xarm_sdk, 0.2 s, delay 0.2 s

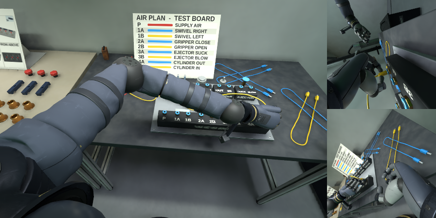R 580 -364 103, -14 98 -13, 92 8 -39, 13, tips 17 27 107, 18 67 107, 6 43 75, -10 40 66, -21 39 59. L 622 -139 66, 87 -13 -48, 15 99 0, 3, tips 15 -33 106, 18 -58 110, 7 -45 63, -10 -43 56, -22 -42 50. Base. Head 26 49. Camera 120 34 526, 59 29 -75, 44 -90 0
right.set_servo_cartesian([579.7, -363.7, 103.0, -107.9, -65.5, 24.7])
right.set_gripper_position(114)
right.move_thumb(17.1, 27.2, 106.8)
right.move_index(17.6, 66.7, 107.4)
right.move_middle(6.4, 43.5, 74.6)
right.move_ring(-10.0, 40.0, 65.6)
right.move_little(-21.3, 39.1, 59.3)
left.set_servo_cartesian([622.0, -139.3, 65.8, -179.9, 61.6, 171.4])
left.set_gripper_position(29)
left.move_thumb(14.5, -33.1, 106.5)
left.move_index(18.1, -57.8, 110.2)
left.move_middle(6.7, -44.9, 62.8)
left.move_ring(-10.4, -43.5, 55.6)
left.move_little(-22.3, -41.9, 50.3)
base.move(0.0, 0.0, 0.0)
head.move(25.9, 48.8)

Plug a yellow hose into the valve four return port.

right.set_servo_cartesian([580.7, -363.5, 102.8, -107.9, -65.5, 24.7])
right.set_gripper_position(113)
right.move_thumb(17.1, 27.0, 106.9)
right.move_middle(6.4, 43.5, 74.7)
right.move_ring(-10.0, 40.1, 65.9)
right.move_little(-20.6, 39.4, 60.0)
left.set_servo_cartesian([623.6, -138.5, 65.2, -180.1, 61.5, 171.3])
left.set_gripper_position(138)
left.move_thumb(16.6, -26.9, 106.6)
left.move_index(17.1, -70.4, 107.8)
left.move_middle(6.7, -44.2, 69.4)
left.move_ring(-10.4, -41.7, 60.5)
left.move_little(-21.7, -40.1, 55.2)
